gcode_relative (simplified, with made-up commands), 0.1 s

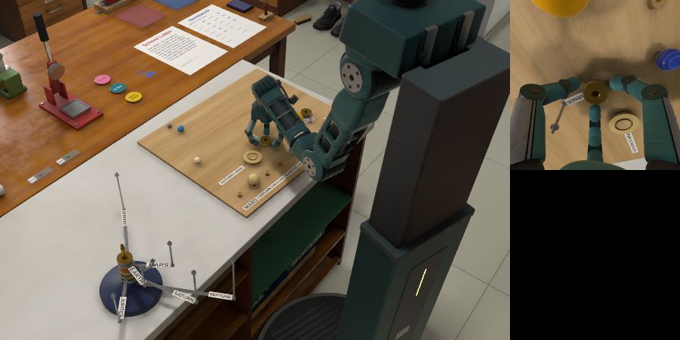R 497 -54 30, 0 -1 -100, -77 64 0, 48, tips 0 -33 152, 28 16 152, -28 16 152. Base. Camera -575 757 1167, 59 -42 -69, -57 -82 2

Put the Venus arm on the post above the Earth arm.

G91 G1 X0.0 Y0.0 Z-0.5 A0.0 B0.0 C0.0 S48.5
